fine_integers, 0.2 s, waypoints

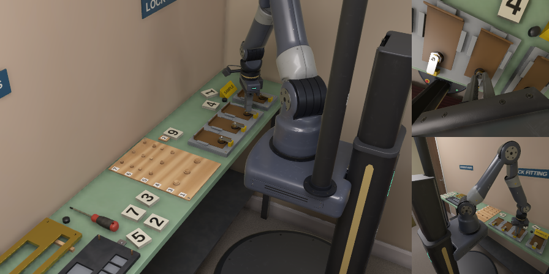R 325 -253 45, -1 1 -100, 61 -79 -1, 12. Base. Camera -260 1253 1008, 37 -74 -57, -89 -46 2
32497,-25336,4455,-29632,-10173,62,1227,0,0,0

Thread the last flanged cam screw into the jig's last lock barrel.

32528,-25351,4418,-26105,-17409,-22,1227,-1,4,2
